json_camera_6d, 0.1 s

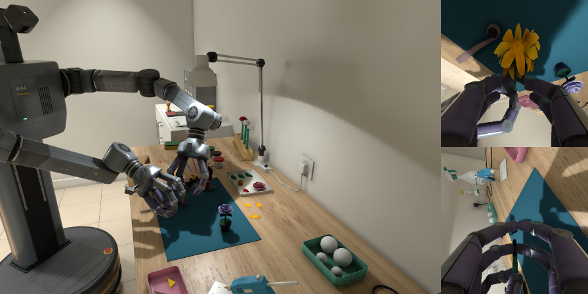R -137 191 913, 78 61 -15, -47 73 50, 0, tips 22 0 168, 22 14 169, -22 10 160, -22 -10 161. L -115 146 970, -15 98 -14, 96 11 -26, 0, tips 22 11 174, 22 -9 174, -22 -39 178, -22 41 178. Camera 599, 1 -93 -36
{"right": {"position": [-0.137, 0.191, 0.913], "rotation": [-0.414, 0.323, -0.851, -0.467, 0.727, 0.503], "gripper": 0.000, "thumb": [0.022, 0.000, 0.168], "index": [0.022, 0.014, 0.169], "middle": [-0.022, 0.010, 0.160], "ring": [-0.022, -0.010, 0.161]}, "left": {"position": [-0.115, 0.146, 0.970], "rotation": [0.243, 0.174, 0.954, 0.958, 0.109, -0.264], "gripper": 0.000, "thumb": [0.022, 0.011, 0.174], "index": [0.022, -0.009, 0.174], "middle": [-0.022, -0.039, 0.178], "ring": [-0.022, 0.041, 0.178]}}

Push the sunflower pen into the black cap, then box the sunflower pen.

{"right": {"position": [-0.137, 0.193, 0.909], "rotation": [-0.418, 0.321, -0.850, -0.466, 0.727, 0.504], "gripper": 0.000, "thumb": [0.022, -0.004, 0.168], "index": [0.022, 0.017, 0.172], "middle": [-0.022, 0.012, 0.160], "ring": [-0.022, -0.012, 0.161]}, "left": {"position": [-0.113, 0.144, 0.973], "rotation": [0.243, 0.169, 0.955, 0.959, 0.109, -0.263], "gripper": 0.000, "thumb": [0.022, -0.018, 0.157], "index": [0.022, 0.032, 0.146], "middle": [-0.022, -0.039, 0.178], "ring": [-0.022, 0.042, 0.178]}}
